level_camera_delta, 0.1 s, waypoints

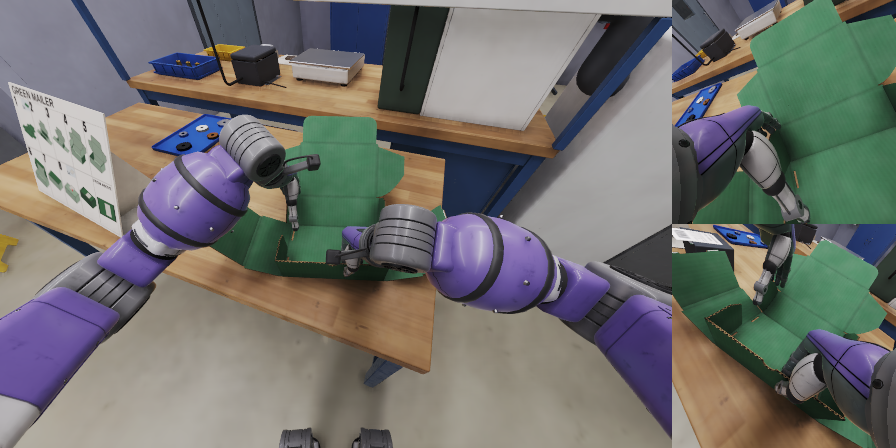R 22 420 231, -16 98 -15, -13 13 98, 0, tips 15 39 123, 18 52 124, 4 51 123, -12 49 121. L -95 381 372, 11 99 -12, 12 -13 -98, 96, tips 15 19 119, 21 -113 120, 4 -116 121, -13 -114 117. Base. Head 0 50. Camera 476, 0 77 64, 100 0 0

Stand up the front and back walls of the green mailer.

R501507500499500499500t502529486i502485493m500496498r500499500 L501502488503500500500t501501499i500500500m500502500r500500500 B500500500
